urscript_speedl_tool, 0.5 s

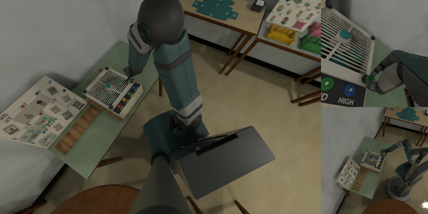R -215 654 473, 0 100 1, -67 -1 75, 7, tips 16 32 124, 15 62 125, 7 45 63. Base. Camera 1573, 0 93 36, 100 0 0

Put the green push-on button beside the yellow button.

speedl(in_tool([0.124, -0.080, 0.052, 0.00, -0.01, -0.27]), a=5)
rq_move(255)
set_thumb([0.000, 0.000, 0.000])
set_index([0.000, 0.000, 0.000])
set_middle([0.000, 0.000, 0.000])
set_base([0.000, 0.000, 0.000])
